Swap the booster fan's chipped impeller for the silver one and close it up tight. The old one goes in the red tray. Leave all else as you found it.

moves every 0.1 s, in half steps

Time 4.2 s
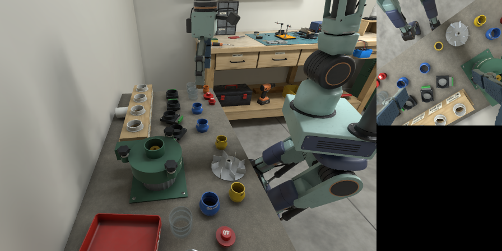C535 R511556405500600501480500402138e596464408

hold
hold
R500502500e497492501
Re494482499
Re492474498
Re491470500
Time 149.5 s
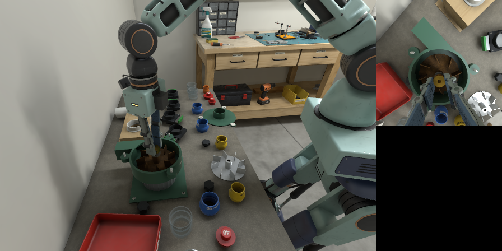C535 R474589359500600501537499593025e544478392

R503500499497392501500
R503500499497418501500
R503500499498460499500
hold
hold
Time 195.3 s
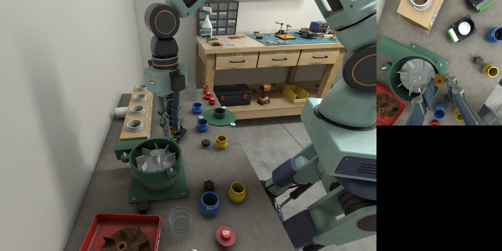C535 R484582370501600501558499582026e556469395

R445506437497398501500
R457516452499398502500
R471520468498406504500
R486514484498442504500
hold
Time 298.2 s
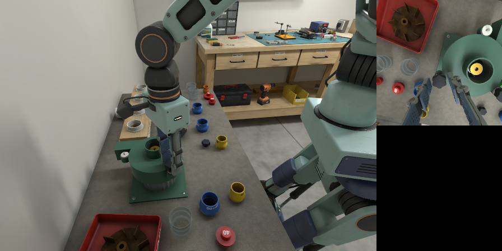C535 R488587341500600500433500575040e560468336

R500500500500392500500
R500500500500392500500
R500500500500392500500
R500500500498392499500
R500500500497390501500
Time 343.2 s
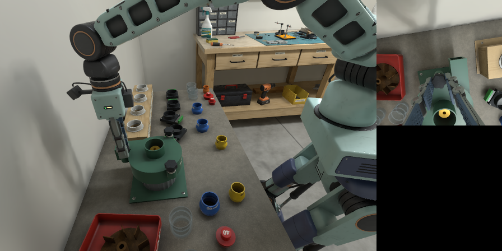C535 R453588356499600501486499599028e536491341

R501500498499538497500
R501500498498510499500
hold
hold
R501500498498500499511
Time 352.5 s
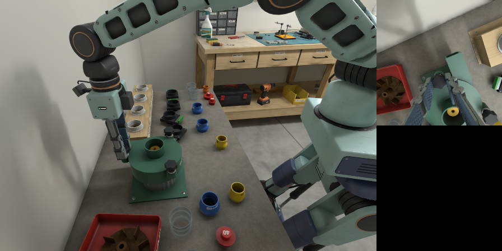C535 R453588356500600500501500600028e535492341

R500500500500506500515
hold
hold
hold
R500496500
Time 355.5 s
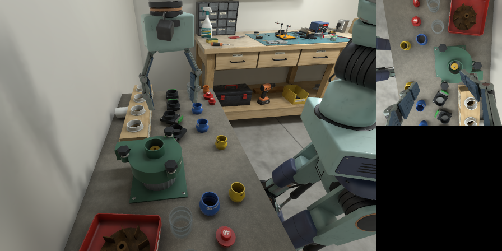C535 R489553360500600500405500468096e572455356

done
